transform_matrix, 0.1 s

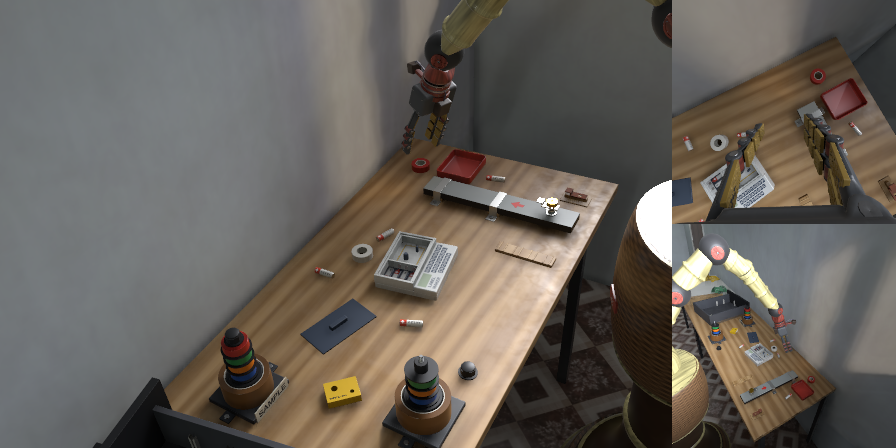R 601 -370 215, 23 -26 -94, -76 -65 0, 64. Base. Camera 489 1043 1082, 19 -77 -61, -98 -15 -11
matrix: 0.613 -0.757 0.226 0.601 -0.711 -0.653 -0.260 -0.370 0.344 -0.001 -0.939 0.215; gripper: 0.064
base: 0.000 0.000 0.000

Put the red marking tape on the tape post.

matrix: 0.578 -0.785 0.224 0.605 -0.732 -0.620 -0.284 -0.426 0.362 0.000 -0.932 0.205
